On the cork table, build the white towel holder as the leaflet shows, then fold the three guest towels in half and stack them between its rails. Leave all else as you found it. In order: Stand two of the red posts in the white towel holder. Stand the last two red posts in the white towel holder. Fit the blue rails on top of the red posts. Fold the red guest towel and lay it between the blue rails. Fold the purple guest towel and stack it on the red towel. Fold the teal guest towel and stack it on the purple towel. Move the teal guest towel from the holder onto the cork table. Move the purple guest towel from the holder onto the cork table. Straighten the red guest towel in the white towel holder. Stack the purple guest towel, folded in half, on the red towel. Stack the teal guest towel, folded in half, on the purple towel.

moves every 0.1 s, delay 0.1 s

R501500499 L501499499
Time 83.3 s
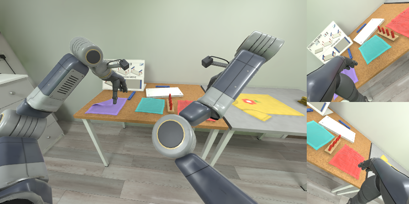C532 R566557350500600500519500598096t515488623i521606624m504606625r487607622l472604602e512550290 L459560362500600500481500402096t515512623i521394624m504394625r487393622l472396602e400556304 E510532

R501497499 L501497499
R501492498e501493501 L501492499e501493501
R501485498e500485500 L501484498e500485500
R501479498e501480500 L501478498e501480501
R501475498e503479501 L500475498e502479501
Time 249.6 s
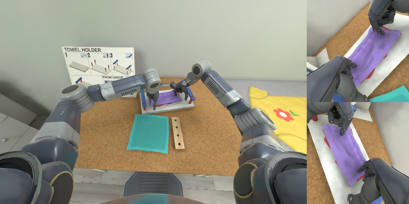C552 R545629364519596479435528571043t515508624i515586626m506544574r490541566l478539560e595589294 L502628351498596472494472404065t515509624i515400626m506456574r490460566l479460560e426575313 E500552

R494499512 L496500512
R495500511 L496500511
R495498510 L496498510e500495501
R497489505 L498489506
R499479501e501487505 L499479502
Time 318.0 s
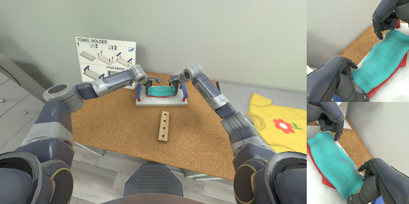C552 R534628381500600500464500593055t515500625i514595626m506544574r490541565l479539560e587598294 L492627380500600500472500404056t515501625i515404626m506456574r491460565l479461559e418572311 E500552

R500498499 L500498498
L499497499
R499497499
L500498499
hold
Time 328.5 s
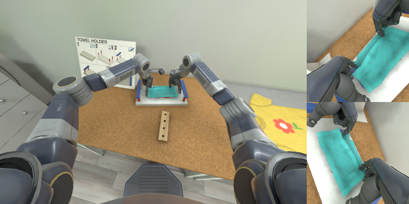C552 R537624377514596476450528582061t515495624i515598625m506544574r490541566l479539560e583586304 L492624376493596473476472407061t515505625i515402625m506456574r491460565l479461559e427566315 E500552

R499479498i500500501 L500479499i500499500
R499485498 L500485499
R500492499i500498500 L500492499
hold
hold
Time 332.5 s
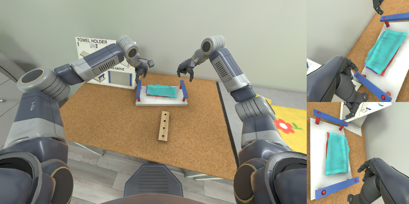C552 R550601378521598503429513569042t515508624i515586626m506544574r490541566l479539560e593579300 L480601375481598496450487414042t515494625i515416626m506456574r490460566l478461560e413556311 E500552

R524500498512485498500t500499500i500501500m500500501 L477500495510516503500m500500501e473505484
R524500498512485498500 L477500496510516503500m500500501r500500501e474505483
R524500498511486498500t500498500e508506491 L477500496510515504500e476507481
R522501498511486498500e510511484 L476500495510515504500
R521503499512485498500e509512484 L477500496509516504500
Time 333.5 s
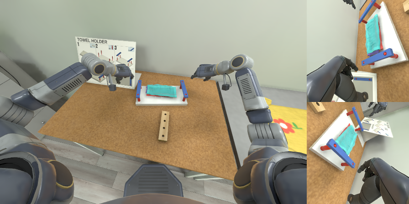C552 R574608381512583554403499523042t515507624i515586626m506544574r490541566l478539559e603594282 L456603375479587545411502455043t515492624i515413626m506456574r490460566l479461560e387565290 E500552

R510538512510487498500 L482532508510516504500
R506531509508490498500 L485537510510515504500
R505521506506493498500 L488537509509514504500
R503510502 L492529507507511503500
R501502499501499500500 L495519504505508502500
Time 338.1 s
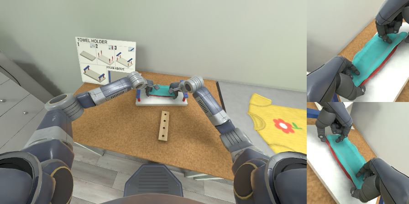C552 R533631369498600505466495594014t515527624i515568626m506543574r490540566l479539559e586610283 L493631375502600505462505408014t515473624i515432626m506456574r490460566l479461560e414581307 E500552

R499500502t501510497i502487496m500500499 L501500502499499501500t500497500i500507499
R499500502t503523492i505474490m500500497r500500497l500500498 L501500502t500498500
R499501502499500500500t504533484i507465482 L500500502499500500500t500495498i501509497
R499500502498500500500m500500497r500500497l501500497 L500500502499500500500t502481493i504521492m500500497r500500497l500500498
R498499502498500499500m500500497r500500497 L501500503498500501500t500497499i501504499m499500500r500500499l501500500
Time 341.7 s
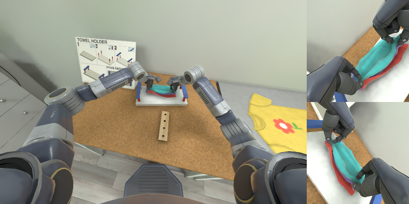C552 R532623371500600501466499594000t515539624i517554625m506545563r490543556l478542551e586603290 L494622378501600501462502407000t516463624i517446625m506455563r490457556l478459551e417575310 E500552

R500489495 L499489492499498500500
R500485495 L499485490499497500500
R500484495 L499485489499497501500
R500485495499500499500 L499485490500497501500
R501487495 L499487491500497500500e498491501
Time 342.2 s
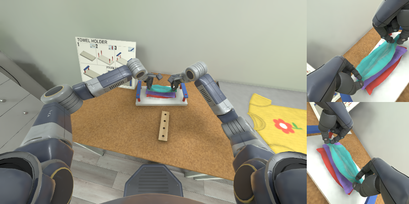C552 R532616369500600501466499594000t515539624i517554625m506545563r490543556l478542551e587601292 L494616374500600500466500406000t516463624i517446625m506455563r490457556l478459551e416573310 E500552

R500492496 L499492494
R500497498
L500499499
hold
hold
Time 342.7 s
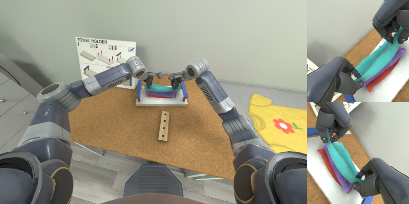C552 R532614368500600500466500594000t515539624i517554625m506545563r490543556l478542551e587600293 L494613372500600500468500405000t516463624i517446625m506455563r490457556l478459551e415570310 E500552

hold
R500491500 L500491499
R500482501 L500483499
R499476501500499500500e502484511 L500478500
R499475502 L499476500
R500474506500499500500 L499475503
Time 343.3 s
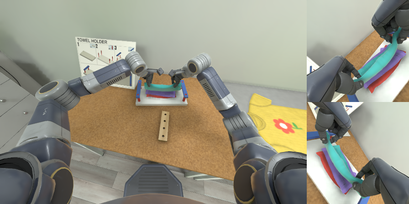C552 R532607369500600500466500594000t515539624i517554625m506545563r490543556l478542551e588596296 L494607372500600500468500405000t516463624i517446625m506455563r490457556l478459551e415567311 E500552

R499476510 L499476507
R498478518500499500500 L499477514500499500500e509485505
R498480525500498500500 L499479520e512484506
R498482529 L498481525500499500500
R498485530501498500500 L498484527
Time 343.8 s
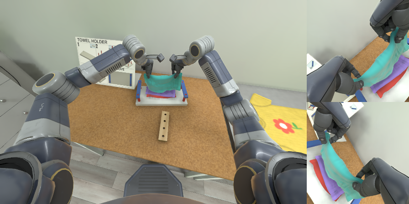C552 R532595378500600500464500593000t515539624i517554625m506545563r490543556l478542551e585585304 L493595379500600500469500405000t516463624i517446625m506455563r490457556l478459551e419560313 E500552

R498487525 L498487523
R498491517 L498490515
R499495508 L499494507501499500500
hold
hold
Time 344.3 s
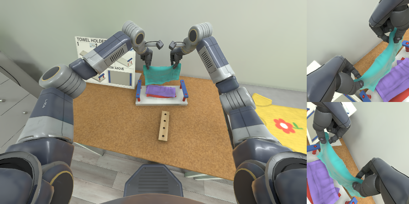C552 R531589389500600500462500592000t515539624i517554625m506545563r490543556l478542551e579576309 L492588389500600500470500405000t516463624i517446625m506455563r490457556l478459551e425556315 E500552

R500499498
hold
L499500499
hold
hold
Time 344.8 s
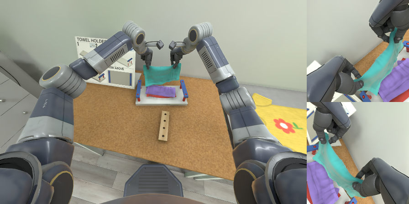C552 R531589389500600500462500592000t515539624i517554625m506545563r490543556l478542551e579576309 L492588389500600500470500404000t516463624i517446625m506455563r490457556l478459551e425556315 E500552

hold
hold
hold
hold
hold
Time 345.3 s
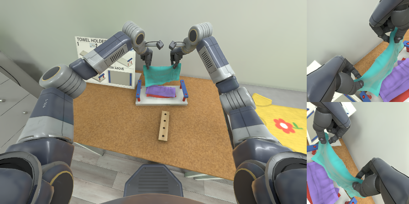C552 R531589389500600500462500592000t515539624i517554625m506545563r490543556l478542551e579576309 L492589389500600500470500404000t516463624i517446625m506455563r490457556l478459551e425556315 E500552

hold
hold
hold
hold
hold
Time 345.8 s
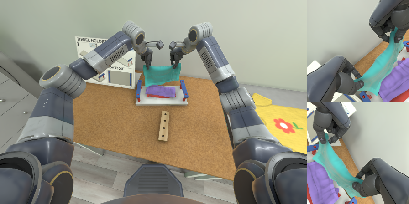C552 R531589389500600500462500592000t515539624i517554625m506545563r490543556l478542551e579576309 L492589389500600500470500404000t516463624i517446625m506455563r490457556l478459551e425556315 E500552

R499499489500499500500e505501497 L498499488
R497498477 L497498477
R495497465 L495497465500501500500
R494498458 L494497457e476503491
R494497455 L493497455e475500489
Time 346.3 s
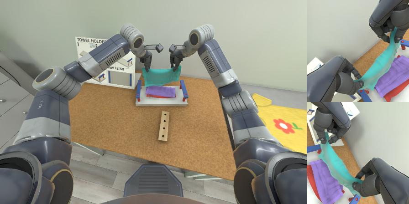C552 R530589381500600501461499592000t515539624i517554625m506545563r490543556l478542551e582580306 L491589381500600500470500405000t516463624i517446625m506455563r490457556l478459551e419558313 E500552

R494497455 L494498455e477500489
R494498455499499500500 L494498455e481500490
R493498455 L493497455e482501490
R488498457 L488497456499501500500e479501487
R481498460 L483498458e476502484
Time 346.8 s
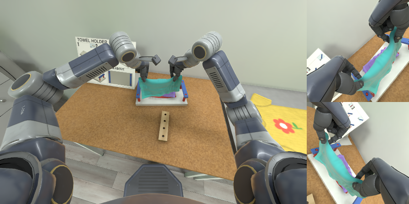C552 R526588357500600501460499592000t515539624i517554625m506545563r490543556l478542551e588587301 L487588357500600501470501405000t516463624i517446625m506455563r490457556l478459551e407558307 E500552

R471500467499498500500 L473499464499500500500e473503479
R463501475 L464500472499499500500
R457502485499498500500 L458502482499498500500
R453502493500498500500e471490517 L455503490
R453503498500498500500 L453503495499498500500
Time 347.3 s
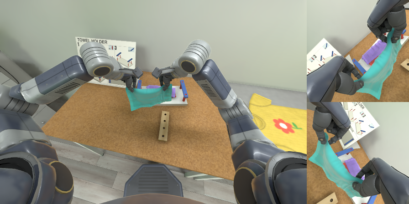C552 R510588342500600500458500591000t515539624i517554625m506545563r490543556l478542551e579587306 L472588340500600500470501404000t516463624i517446625m506455563r490457556l478459551e391561294 E500552

R454503500500498500500 L453503497500498500500e475513461
R454503500500498500500 L454503497500498501500e478511461
R454503499500498501500 L454503497500498501500e483512462
R455503499500498501500 L454503497e486514462
R455504499500498500500 L455504497500498500500e490513465
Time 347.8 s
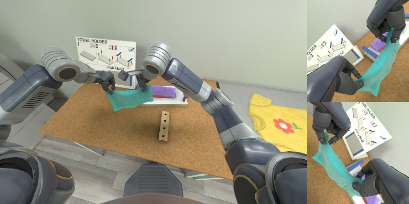C552 R484590342500600500455501589000t515539624i517554625m506545563r490543556l478542551e561581313 L446590339500600500474500403000t516463624i517446625m506455563r490457556l478459551e378569273 E500552

R459507501501498500500 L458507498e494513470
R464511502501498501500 L462510500500498501500e496514474
R473517503 L471516502e499515480
R481523503 L480522503e502517486
R488528502 L487528502e503519487
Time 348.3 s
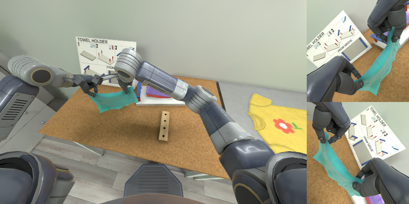C552 R463596343501600500452501588000t515539624i517554625m506545563r490543556l478542551e546579314 L424595339500600500477500403000t516462624i517446625m506455563r490457556l478459551e375576257 E500552

R493530498 L493530498e504519486
R498528488 L498528489
R502526478 L501526479
R504524474 L503524474
R504523473 L504523472
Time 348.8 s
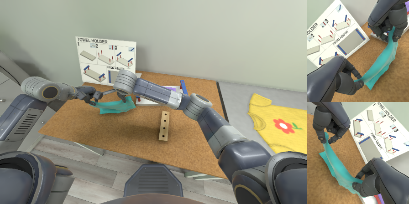C552 R459611339500600500452500588000t515539624i517554625m506545563r490543556l478542551e545588311 L420611335500600500477500403000t516463624i517446625m506455563r490457556l478459551e377587246 E500552

R504523473e506515493 L504523472e511516468
R504523473 L504523473e512514467
R504523473 L504523473
R505522474 L504521474e513507467
R504516479 L504515481e490469475
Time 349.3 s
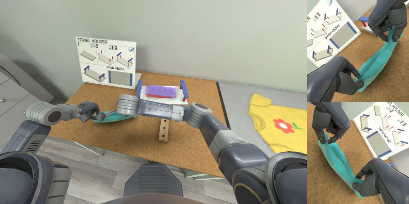C552 R460624325500600500452500588000t515539624i517554625m506545563r490543556l478542551e548597306 L421624321500600500477500403000t516462624i517446625m506455563r490457556l478459551e384597228 E500552

R502511486 L503512486e472434485
R501510489 L501511487e479441492
R502510489 L501510488e491465493
R503511488 L502511488e495473495
R503511489 L503510489e495475498
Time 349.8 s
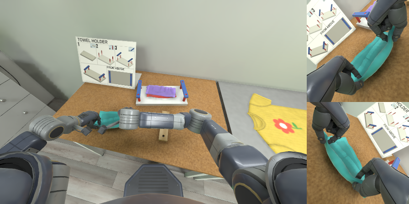C552 R461632317500600500452500588000t515539624i517554625m506545563r490543556l478542551e550602303 L422632313500600500477500403000t516462624i517446625m506455563r490457556l478459551e378575219 E500552

R501506493 L502506493e497485500
hold
hold
hold
hold
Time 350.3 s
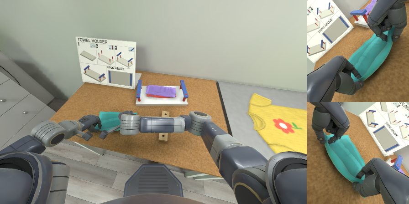C552 R461635314500600500452500588000t515539624i517554625m506545563r490543556l478542551e550604302 L423635310500600500477500403000t516463624i517446625m506455563r490457556l478459551e376568219 E500552

hold
R502499500 L502498499
hold
R502500499
hold
hold
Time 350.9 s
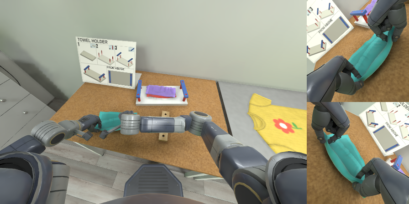C552 R462635314500600500452500588000t515539624i517554625m506545563r490543556l478542551e550604302 L423635310500600500477500403000t516463624i517446625m506455563r490457556l478459551e376568219 E500552

R501499500 L501499499e499497502
R501498500t501505498i501495498m500500501r500500501l501499501 L501498499t500494497i500504498m500500501r499500501e498492504
Rt500488501i499513501m500499505r500499502l501498503 Lt500511500i499487501m500499504r500501502l500500503e497488506
R501498499t500473501i499527501m500499509r500499505l501499505 L501498499t499526500i498471501m500501509r500502506l501503505
Rt499470500i498531500m500499505r500498508l501498507 L501498499t500529501i499470501m500502509l500502504e497488504
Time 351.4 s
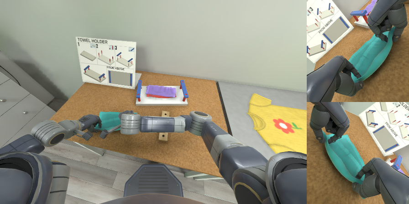C552 R462635315500600500452500588003t515534624i516560626m507544566r490542558l479541553e550604302 L423634310500600500477500403004t515467624i516440625m506455565r490458558l478459553e375565220 E500552

R501497499i499521499m500500502l500499505 L501497499i499480499e498488506
Rt500491499m500500504r500499505l500499503 L501498499i500492499m500500503r500500502l500500502e499494504
R501498499 L501498499r500500502e500499500
R500498499l500500501 L501498499r500500502e500498502
R500498499 L501498500r500500502l501500502e499497503
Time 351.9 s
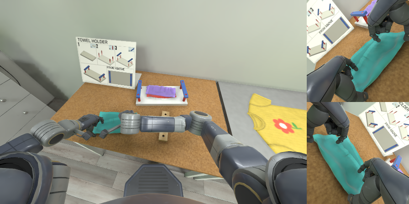C552 R462634315500600500452500588042t515508624i515586625m507543574r490540566l479539559e550604302 L423634310500600500477500403043t515492625i515414625m506456574r490459563l478461557e375562221 E500552

R501496502497498498500 L501496502497502501500r500500502e496490514
R502494506494495496500 L500494505493504502500
R502494508493494495500 L500494507492504502500l500500501
R502494508494495496500 L500494507492504502500
R502496507494495496500 L500496506492505503500
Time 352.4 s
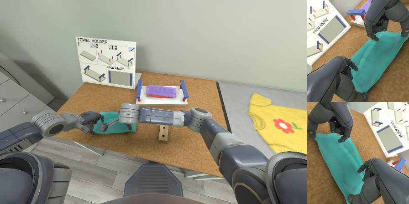C552 R462631317506599492447510584043t515508624i515587625m507544575r490540566l478539560e549601304 L423631312497599490472490405043t515493625i515414625m506456574r490459566l479461559e373555230 E500552

R502498507493494495500 L501497506493505503500
R502500507493494495500 L501499507493504502500
R502501507494495496500 L500501506492504502500
R502502507494495496500 L500503506492505503500
R502503507494495496500 L500504505493505503500
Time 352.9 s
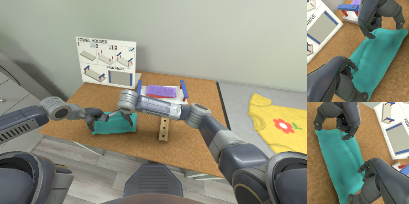C552 R463631321516597481440525576043t515508624i515587625m507544575r490540566l478539560e547597307 L422631315491597476465474410043t515493625i515414625m506456574r490459566l479461560e372549244 E500552

R502508501496497497500 L501508500
R502512494 L502511493
R502508482 L502508482500500500500e499500490
R503502472 L503502474
R504500466e502505497 L504499470
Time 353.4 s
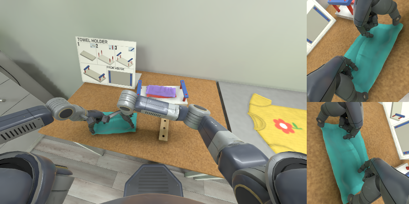C552 R464635317520595476438531572043t515508624i515587625m507544575r490540566l478539560e547597306 L422635311488595472462469413043t515493625i515413625m506456574r490459566l479461560e372550248 E500552

R504500465i500499500 L504499470
R504499466 L503500470
R503500465 L503499470
R504500465 L504497470
R504497466 L504493472e507487476
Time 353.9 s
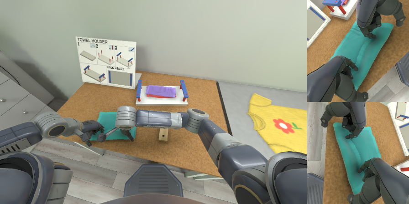C552 R466635299520595477438531572042t515508624i515586625m507544575r490540566l478539560e546601303 L424635295488595472462470413043t515493625i515413625m506456574r490459566l479461560e373547234 E500552

R503489470 L503481479
R503480478 L503471489e509483479
R503472494 L504466504e503496491
R503469510 L504463517e498503508
R502469522e501473517 L503463524e494505517
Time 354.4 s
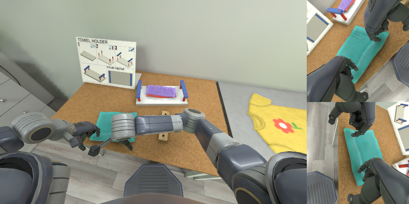C552 R467626289520595477438530572042t515508624i515586625m507544575r490540566l478539560e542601304 L425622291488595472462470413043t515493625i515414625m506456574r490459566l479461560e376541223 E500552

R503469528e506465521 L504465524e494503521
R503469529e508462520 L504470519e496499520
R503470527e507468515 L503478513e497502515
R503476522e504479509 L502488506e497504509
R502483515
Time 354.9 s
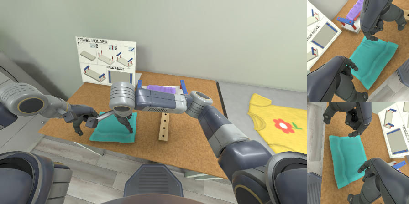C552 R468609304520595476438531572042t515508624i515586625m507544575r490540566l478539560e545584312 L426606301488595472462469413043t515493625i515414625m506456574r490459566l479461560e374541231 E500552

R501491507
R501497502
hold
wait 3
L500500499
hold
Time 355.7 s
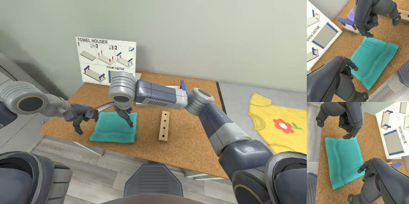C552 R468606307520595476438531572042t515508624i515586625m507544575r490540566l478539560e545581314 L426606301488595472462469413043t515493625i515414625m506456574r490459566l479461560e374542232 E500552

hold
hold
R508499505501501501500t500509500i500491500 L508499507501500500500t500493500i500509500
R515498512502502501500t500504500i501495500 L515498515502500499500t500490500i500513500
R524497520503503501500t500516499i501484499m500500498r500500498l501500498 L523497525503500499500t500490500
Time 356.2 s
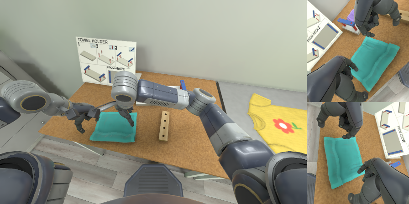C552 R470606309519595477439530573036t515512624i515581625m507544575r490540566l478539560e547581314 L429606303488595473462470413037t515489625i515418625m506456574r490459566l479461560e374542234 E500552

R530497526503504502500t500503500i500495500m499500500r500500499l501500500 L529497532504500499500t500497500i500505500
R533497529504505503500t500502500i500496500 L533497536504500499500t500498500e502509557
R534496530504505503500t500502500i500497500m500500501l500500501 L534496537504500498500t500498500e506512556
R535496530504505502500t501517497i502483496m500500498r500501498l500500498 L534496536505500498500t500497499i500504499e511504551
R535496530504506502500t500503500i500497500m501500500r500500501l500499500 L533496536505500498500t500490498i501511498m500500498r500500498l500500498e515502548
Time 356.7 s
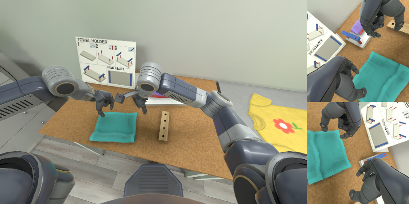C552 R486605324514597482444522580023t515519624i516572625m506543574r490540565l479539559e563584312 L445605322491597479461477411026t515482625i515426625m506456574r490459566l479461560e374544260 E500552

R535496530505506502500t500497501i499506501m500500501l500500501 L534496536505500498500t500499500i500499500m500500501r500500501l501500500e517515548
R536497531505505502500m500500501 L534497536505500498500m500500501e521515546
R535497531504505502500e529500489 L533497537505500498500l500500501e524508541
R535496531504505502500 L533496537505500498500e526502538
R535496530505505502500 L533496536505500498500
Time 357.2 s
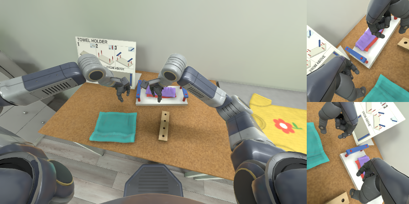C552 R505603341508599489452514587023t515520625i515574625m506543574r490540566l479539560e580585306 L463603343495599487460486409024t515480625i515426625m506456574r490459566l479461560e385548285 E500552

R535497530505505503500 L533496536505500498500
R535497530504506503500 L533496537505500498500
R535498530504506502500 L533497537505500498500e532502528
R532502529505505502500 L533498536505500498500
R529508525505505502500 L532499535505499498500
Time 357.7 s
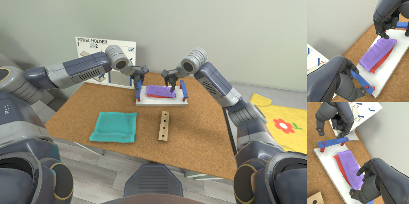C552 R524602359503600496461505592024t515520625i515574625m506543574r490540566l479539560e590587299 L481602364498600494460494409024t515480625i515426625m506456574r490459566l479461560e401549302 E500552

R522518519504504502500 L527510530505499499500
R516527513503503502500e505515486 L520523523504500499500
R508533507502503501500 L511534513503500498500
R502535502e499511492 L503539504503500499500e504520502
R499533499501501500500e498519487 L500539499e501518500
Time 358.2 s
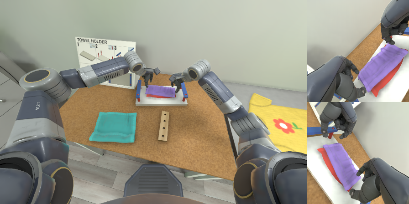C552 R533616367500600501467499594024t515520625i515574625m506543574r490540566l479539560e593594292 L493613377501600500461501408024t515480625i515426625m506456574r490459566l479461560e414557311 E500552

R500528498502501501500e495520487 L499534498502500499500e501518500
R500523498 L499527499
R500518499 L499519499
R500515499 L499516499
R500512500 L500514499
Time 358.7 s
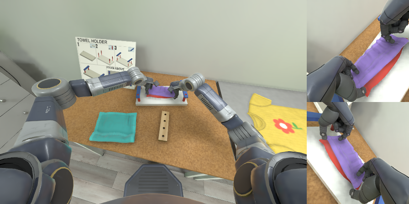C552 R533629367499600503468497595024t515520625i515574625m506543574r490540566l479539560e592603286 L493629377501600503461503408024t515480625i515426625m506456574r490459566l479461560e414565311 E500552

R500507499 L500508499
hold
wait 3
Li500501501
R499500499
L499499499
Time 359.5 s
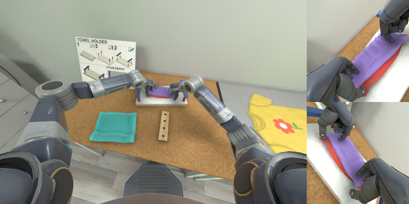C552 R533632367499600503468497595024t515520625i515574625m506543574r490540566l479539560e592604284 L493632377501600503461503408024t515480625i515426625m506456574r490459566l479461560e415568311 E500552

R499500499
hold
hold
R498499501498500499500t500510500i500492500 L500500501498500501500t500491500i500511499
R498499502497500499500t499514500i500488500 L501500502497500501500t500487500i501514500
R498499503498500499500t500513500i501488500 L501500503498500501500t500488500
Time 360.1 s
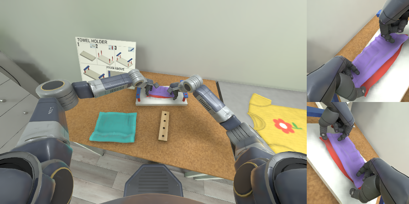C552 R533632368500600501468499595017t515525625i515571626m506543574r490540566l479539560e592604286 L493632378500600501461501408018t515476625i515431626m507456574r490459566l479461560e415567311 E500552

R499500502498500499500t500504499i500495499r500500499 L501500502498500501500t500495500
R499500502t502517494i503481494m500500498r500500498l500500498 L501500501t500496500
R499499502498500499500t503529487i505469486m500500497r500500497 L501500501498500501500t501489496i502516495m500500499r500500498l500500499
R499499503t504533484i506467483m500500497r500500497l501500497 L501500502498500501500t502478492i504526490m500500497r500500497l501500497
R499499503498500499500t503528486i505473485m500500497r500500497 L501499502498500501500t501484494i503520492
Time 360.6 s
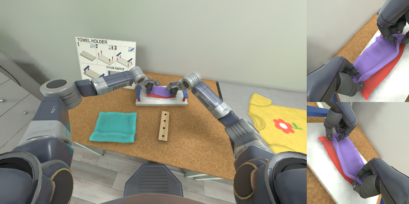C552 R532632370501600497468503595000t516540622i517555623m506543572r490540564l479539558e590602289 L493632379499600497461497408000t516462623i517446624m507456574r490459565l478461559e418567312 E500552

R498499503497500499500t503526487i504474486m500500497r500500497l501501497 L502499503498500501500t500492497i502510496m500500497r500500497l501499497
R498499502497500499500t502524488i504475487m500500497r500500497 L502499503497500501500t500495499i501507498m500500497r500500497l501499497
R499499501t502520491i504479490m500500497r500500497l500500498 Lt500497499i501504499m500500497
Rt502516494i503483493m500500497r500500497l500500498 Lt499499500i500503500m500500497r500500497l500500498
Rt501512496i502486495m500500497l500500498 Li500502500m500500497l500499498
